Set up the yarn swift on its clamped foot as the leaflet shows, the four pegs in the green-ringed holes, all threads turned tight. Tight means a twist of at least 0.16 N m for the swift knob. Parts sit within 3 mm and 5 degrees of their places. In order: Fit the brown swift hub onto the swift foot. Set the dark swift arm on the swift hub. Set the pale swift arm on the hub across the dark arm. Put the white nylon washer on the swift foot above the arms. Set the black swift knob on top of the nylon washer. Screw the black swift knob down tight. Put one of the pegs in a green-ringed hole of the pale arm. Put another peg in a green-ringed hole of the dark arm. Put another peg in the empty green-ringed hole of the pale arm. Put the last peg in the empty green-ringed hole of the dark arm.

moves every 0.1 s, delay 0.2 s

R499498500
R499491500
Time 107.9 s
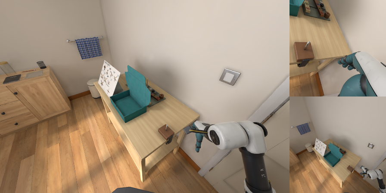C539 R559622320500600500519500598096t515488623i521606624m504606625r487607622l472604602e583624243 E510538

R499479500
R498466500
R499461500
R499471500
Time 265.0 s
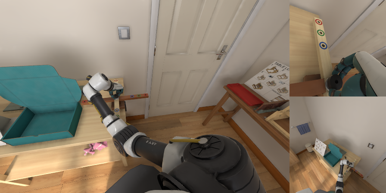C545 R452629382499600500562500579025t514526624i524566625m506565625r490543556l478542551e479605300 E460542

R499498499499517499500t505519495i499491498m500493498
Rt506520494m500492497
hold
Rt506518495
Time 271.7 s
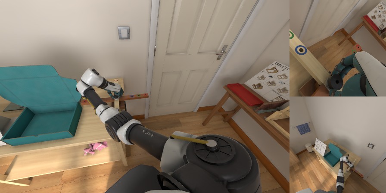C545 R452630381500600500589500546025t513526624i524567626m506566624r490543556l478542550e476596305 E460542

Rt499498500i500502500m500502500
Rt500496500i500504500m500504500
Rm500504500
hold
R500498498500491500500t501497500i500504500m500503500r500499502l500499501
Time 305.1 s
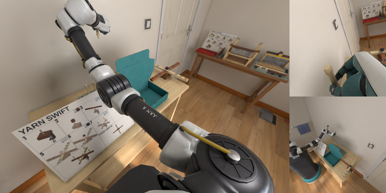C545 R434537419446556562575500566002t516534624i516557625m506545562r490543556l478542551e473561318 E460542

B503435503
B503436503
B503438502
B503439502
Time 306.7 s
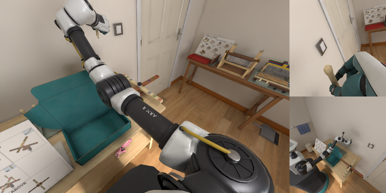C545 R433537419446556562575500566002t516534624i516557625m506545562r490543556l478542551e472561318 E460542

B501482501
B501487500
Rt500514496 B500492500
B500496500
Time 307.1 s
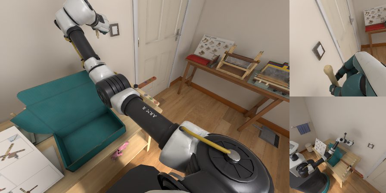C545 R433537418446556562575500566002t516534624i516557625m506545562r490543556l478542551e472561318 E460542

hold
hold
Rt501513496
hold
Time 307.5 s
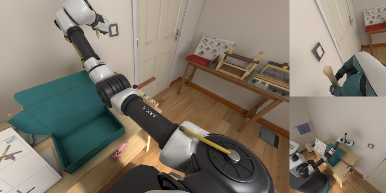C545 R433537419446556562575500566002t515534624i516557625m506545562r490543556l478542551e472561318 E460542

hold
hold
hold
hold
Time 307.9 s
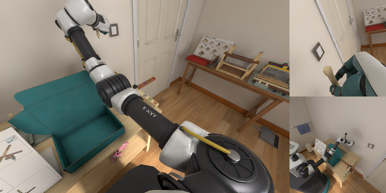C545 R434537419446556562575500566002t515534624i516557625m506545562r490543556l478542551e473561318 E460542

R506512500500498500500t501512496i502487495
R513528504500496500500
R519543507500494499500
R521548508500492499500t501514495
R522551508500492499500
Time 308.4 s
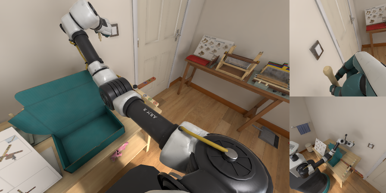C545 R437545420444557560573500568002t515534624i516557625m506545562r490543556l478542551e477572320 E460542

R523551507500492500500
R523551507500492500500
R523552508500492500500
R522551508500492499500
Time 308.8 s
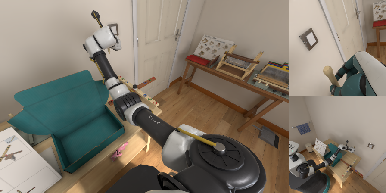C545 R446566424438557553565500576002t515534624i516557625m506545562r490543556l478542551e488590320 E460542

R522552508500492499500
R522552508500492499500
R523551508500492499500
R523551508500492500500
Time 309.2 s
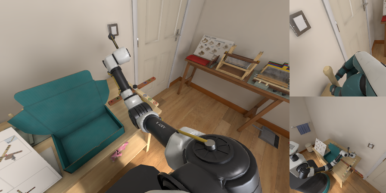C545 R454588427433558546556499583002t515534624i516557625m506545562r490543556l478542551e501603319 E460542

R522550508500492500500
R519545507500493500500
R516536505500494499500
R510521502
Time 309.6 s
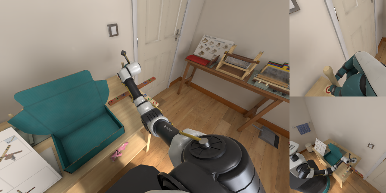C545 R463610431428558538546499589002t515534624i516557625m506545562r490543556l478542551e514609318 E460542

hold
hold
hold
hold
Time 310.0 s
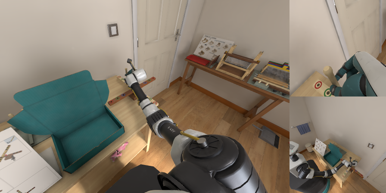C545 R466618432427559535542499591002t515534624i516557625m506545562r490543556l478542551e516610318 E460542

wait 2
R499497499
hold
R500498499
hold
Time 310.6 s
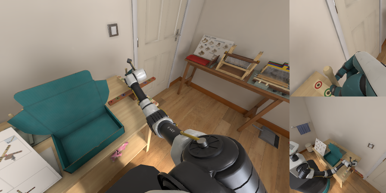C545 R466618432427559535543499590002t515534624i516557625m506545562r490543556l478542551e516610318 E460542

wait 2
R493498502
R486499505
R479499508499500500500
R477500509
R480503507
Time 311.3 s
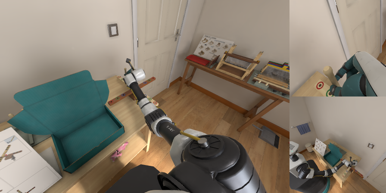C545 R463618434427559535542499591002t515534624i516557625m506545562r490543556l478542551e511606320 E460542

R488507503
R495509500
R499507499t502514496i502486495
R500508499
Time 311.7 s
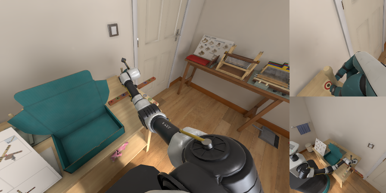C545 R456620437427559534542500591002t515534624i516557625m506545562r490543556l478542551e506602321 E460542

R501508499500501500500
R502505500500502500500
R502502500500503500500
hold
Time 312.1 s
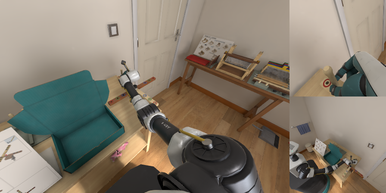C545 R456625437427559535543500590002t515534624i516557625m506545562r490543556l478542551e505602321 E460542

R500498499t502513496
hold
hold
Rt501510497i502490496
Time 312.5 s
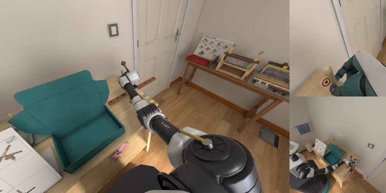C545 R457625438428559536545500589002t516534624i516557625m506545562r490543556l478542551e505602321 E460542

Rt500503499i500497499
Rt500499500i500501500
Rt500497500i500503500
Rt500495500i499505500
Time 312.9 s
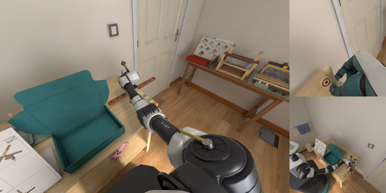C545 R457625438428559536545500589004t516533625i516558625m506545562r490543556l478542551e505602321 E460542

Rt500492500i499509500m500499505r500498504l501498502
Rt500495500i499507500m500499504r500499503l501497503
Rt500498500m500499507r500498507l500498505
Rm500500504r500500504
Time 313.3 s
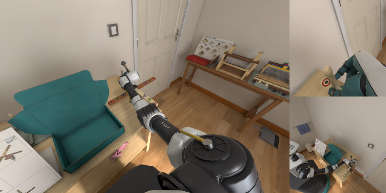C545 R457625438428559536545500589015t515526625i515566625m507544566r490542559l479540553e505602321 E460542

Rm500501504r500500502l501500503
R502497497m500500502r500500502l501500502
R510495494m500500502
R518491490i500501500m500500502r500500502l500500502
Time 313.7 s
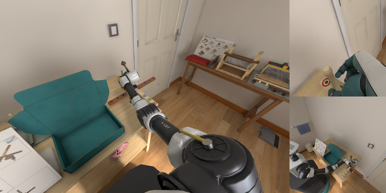C545 R457625438428559536545500589015t515526625i515568625m507544571r490541563l479539557e505602321 E460542

R521478487500502500500m500500502r500500502
R518465487500503500500
R508452491500505500500m500500502r500499501
R498446496500506500500
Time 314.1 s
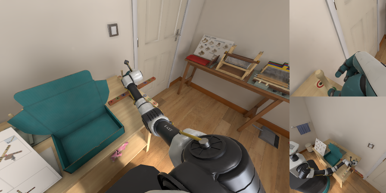C545 R464618434429559538547500588016t515526625i515569625m507544573r490541565l479539559e512608318 E460542

R491442498500506500500
R490442499500506500500
R491441500500506500500
R490442500500506500500
